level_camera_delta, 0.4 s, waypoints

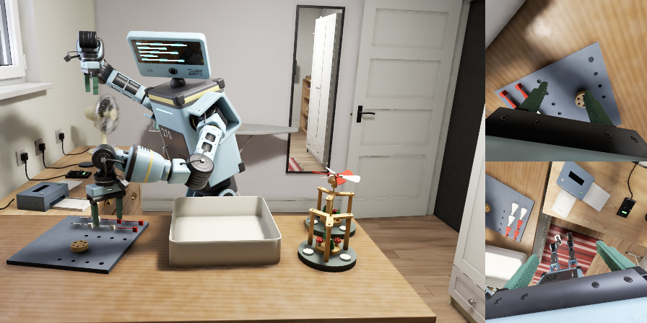R -641 176 1706, 0 100 0, -58 0 82, 110. L -421 535 1188, 1 100 0, -71 0 -71, 70. Base. Camera 666, 1 27 96, 100 -3 0

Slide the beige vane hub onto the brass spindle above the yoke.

R500500500500500500500 L409529495500500500500 B500500500
